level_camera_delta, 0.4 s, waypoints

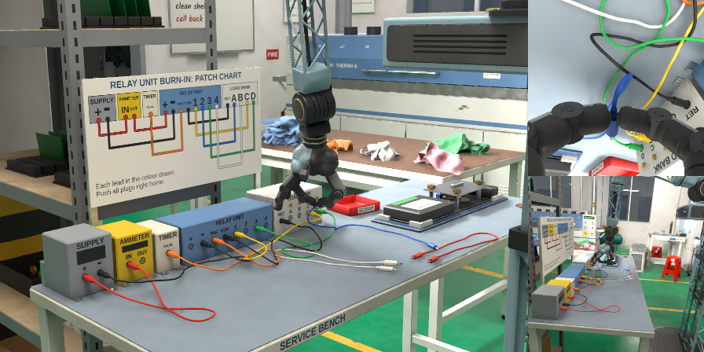R 129 451 1750, 4 95 30, -91 -8 40, 4, tips 0 -17 158, 30 94 176, 0 11 160, -30 95 176. Base. Camera 571, 0 21 98, 100 1 0

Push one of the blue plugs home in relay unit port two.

R444509485499434499496t500512492i500500501m500482488 B500500500
